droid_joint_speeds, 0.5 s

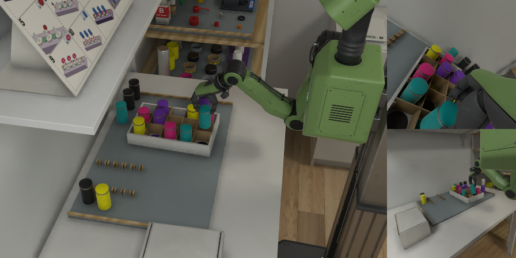R joints 7 13 125 -96 13, 472 -237 155, -1 -9 -100, 98 -21 1, 37, tips 15 19 125, 24 71 126, 7 70 125, -10 42 56. Torso joints 748. Base. Camera 193 1142 1293, 17 -73 -66, -97 -23 0

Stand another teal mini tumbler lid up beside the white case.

[-0.16, -0.02, -0.20, 0.36, 0.01, 0.77, 0.000, 0.000, 0.000, 0.000, 0.000, 0.000, 0.000, 0.000, 0.000, 0.000, 0.000, 0.000, 0.000, 0.000, 0.000, 0.000]
